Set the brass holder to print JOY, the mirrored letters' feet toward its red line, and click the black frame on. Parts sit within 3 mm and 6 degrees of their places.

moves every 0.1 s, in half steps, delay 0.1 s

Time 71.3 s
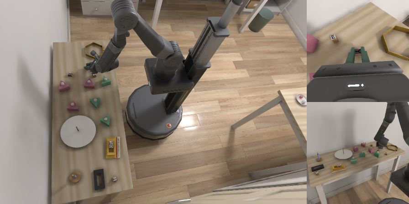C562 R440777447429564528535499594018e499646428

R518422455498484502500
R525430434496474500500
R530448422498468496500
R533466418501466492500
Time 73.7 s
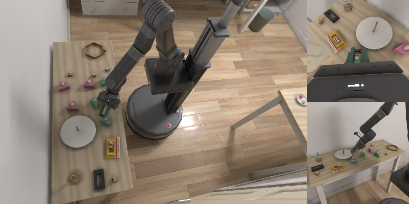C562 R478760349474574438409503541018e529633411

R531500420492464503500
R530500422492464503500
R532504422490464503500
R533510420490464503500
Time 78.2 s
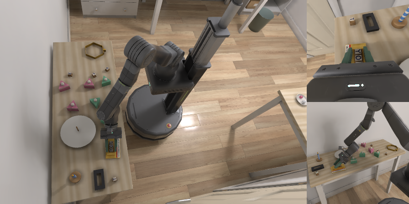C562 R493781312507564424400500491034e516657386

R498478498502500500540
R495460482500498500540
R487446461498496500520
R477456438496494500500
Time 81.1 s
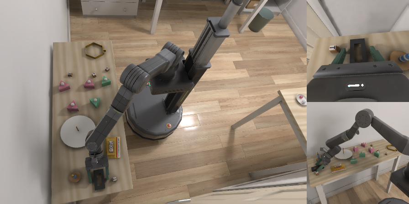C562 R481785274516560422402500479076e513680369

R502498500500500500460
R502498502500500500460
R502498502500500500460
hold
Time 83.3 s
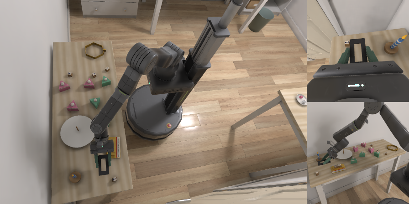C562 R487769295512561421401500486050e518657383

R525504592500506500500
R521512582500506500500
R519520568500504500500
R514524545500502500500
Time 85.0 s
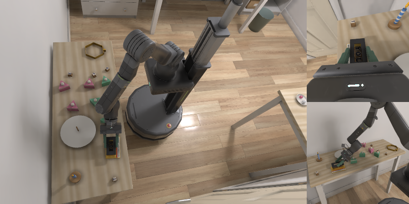C562 R492776316508561421400500490050e514654390

R500508502498500502500
R502508502
R502506504
R502506504
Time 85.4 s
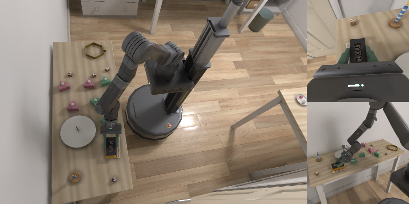C562 R492778316507560421400500490050e513655389

R502508502
R502508500
R502508502
R500508502
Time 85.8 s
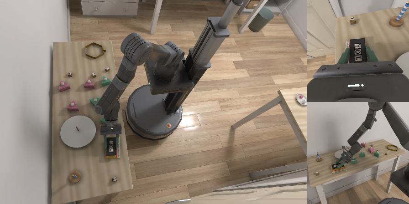C562 R492781316507560421400500490050e512657388

R500508502
R502506502
hold
hold
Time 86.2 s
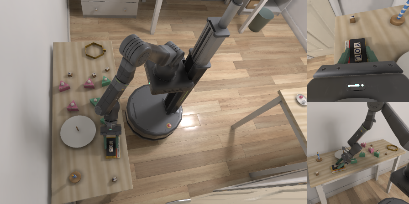C562 R492782316507560420400500490050e511658388

R502502502
R502504502
R502508502
R502510502
R502512502
R502516502
R502518502
R502520502
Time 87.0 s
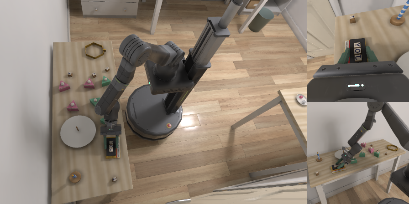C562 R492782316508560420400500490050e510659388

hold
R502520502
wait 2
R502524502
R502528502
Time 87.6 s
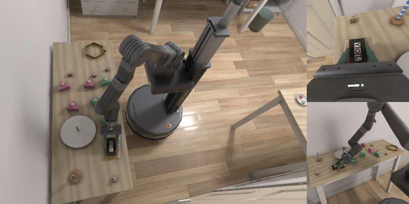C562 R492782316507559419400499490050e510659388

R502530502
R502532502
R502534502
R502538502
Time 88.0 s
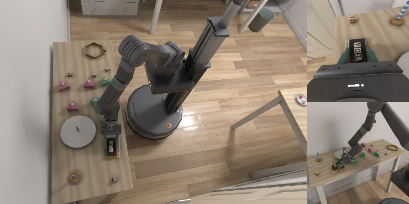C562 R492782316508558419400500490050e509660388

hold
hold
R502528502
R502518502
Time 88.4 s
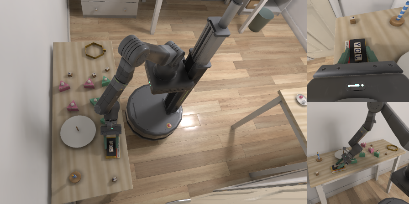C562 R492782316508557418400500490050e509660388

R502508502
R502498502508502501500
R502494502
hold
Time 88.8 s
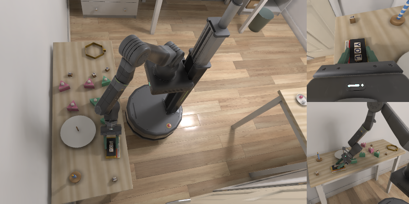C562 R492782316507559420400500491050e510659388

R500494502
hold
hold
hold
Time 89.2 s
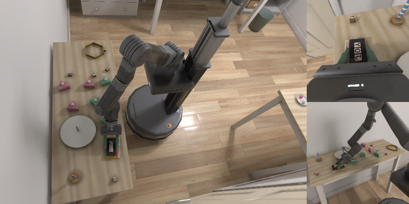C562 R492782316507560421400500491050e511658388

R502498502
R502500502500500500524
hold
hold
hold
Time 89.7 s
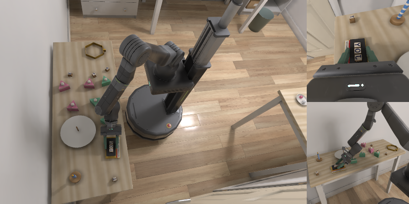C562 R492782316507560420400500491052e511658388

hold
hold
hold
R500494502
R500484504
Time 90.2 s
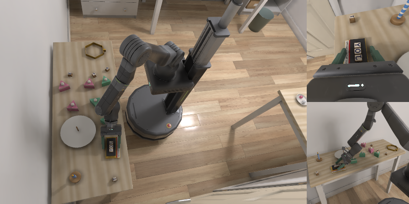C562 R492782316507560421400500491074e511658388

R501464508
R501444512
R500434520
R500432530
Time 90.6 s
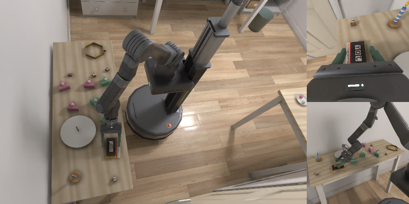C562 R492775317507560421400500491074e515652391

R499438540
R498446544
R497460540
R499472534
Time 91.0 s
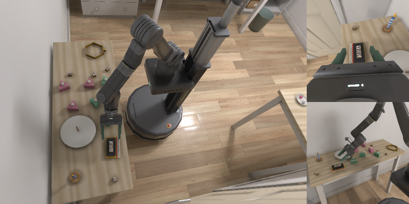C562 R492761325507560421400500491074e521642401

R500484522
R501492512
hold
hold
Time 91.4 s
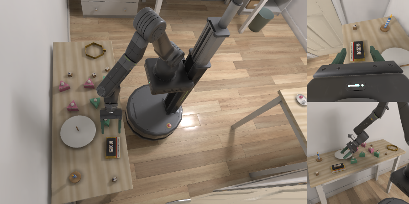C562 R491757330507561421400500491074e522639405

hold
hold
hold
hold
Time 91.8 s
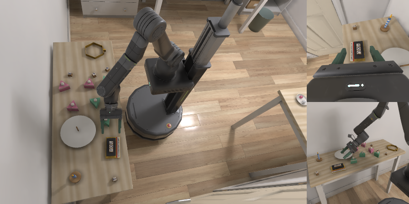C562 R491758330507561421400500491074e522639405

hold
hold
hold
hold
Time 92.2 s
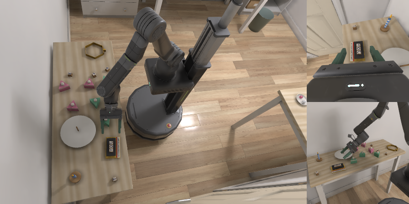C562 R491758330507561421400500491074e522639405

done
